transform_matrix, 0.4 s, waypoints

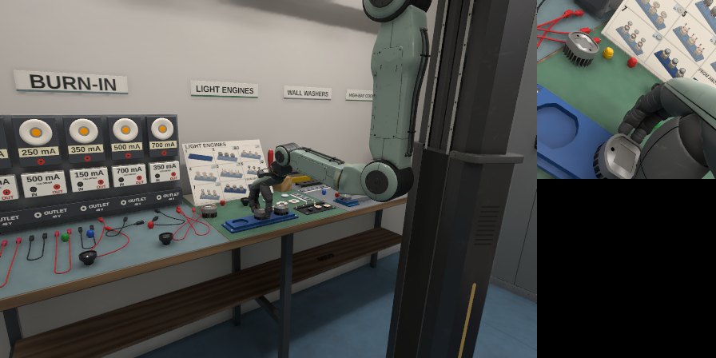R 358 -346 844, 1 0 -100, 50 -87 0, 60, tips 19 16 149, 31 95 150, 9 96 150, -13 49 79. Base. Camera 400 723 1233, -6 -97 -24, -100 6 2
matrix: 0.869 0.495 0.010 0.358 0.495 -0.869 0.001 -0.346 0.009 0.004 -1.000 0.844; gripper: 0.060; thumb: 0.019 0.016 0.149; index: 0.031 0.095 0.150; middle: 0.009 0.096 0.150; ring: -0.013 0.049 0.079
base: 0.000 0.000 0.000

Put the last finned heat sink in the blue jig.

matrix: 0.881 0.472 0.010 0.368 0.472 -0.881 0.001 -0.349 0.009 0.004 -1.000 0.872; gripper: 0.067; thumb: 0.019 0.012 0.149; index: 0.031 0.099 0.150; middle: 0.009 0.099 0.150
